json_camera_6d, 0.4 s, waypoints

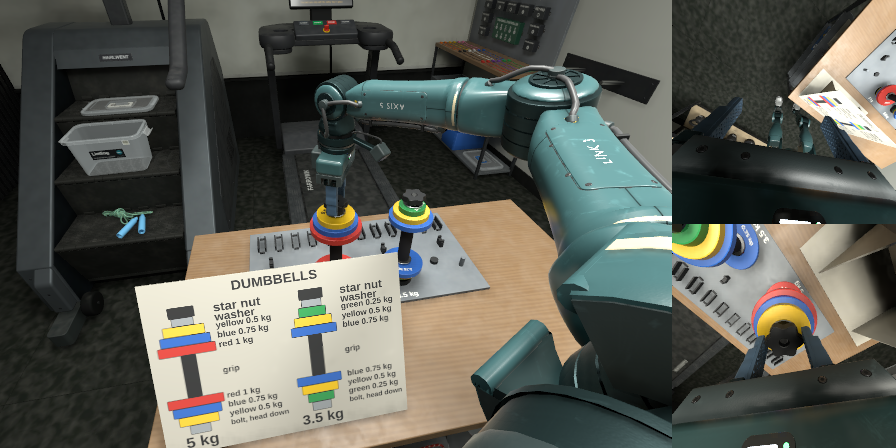R 0 -45 675, -2 77 63, -26 61 -75, 48. L -451 -15 277, 0 78 63, 81 -37 46, 110. Base. Head -36 39. Camera 658, 0 -78 -63
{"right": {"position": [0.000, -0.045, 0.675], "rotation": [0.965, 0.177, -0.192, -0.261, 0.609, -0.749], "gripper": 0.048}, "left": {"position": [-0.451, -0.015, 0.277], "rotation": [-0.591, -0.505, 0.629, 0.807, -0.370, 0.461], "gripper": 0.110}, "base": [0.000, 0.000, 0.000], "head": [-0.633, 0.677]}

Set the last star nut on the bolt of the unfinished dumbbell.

{"right": {"position": [0.000, -0.045, 0.674], "rotation": [0.948, 0.211, -0.239, -0.319, 0.592, -0.740], "gripper": 0.038}, "left": {"position": [-0.451, -0.015, 0.277], "rotation": [-0.591, -0.505, 0.629, 0.807, -0.370, 0.461], "gripper": 0.110}, "base": [0.000, 0.000, 0.000], "head": [-0.633, 0.677]}
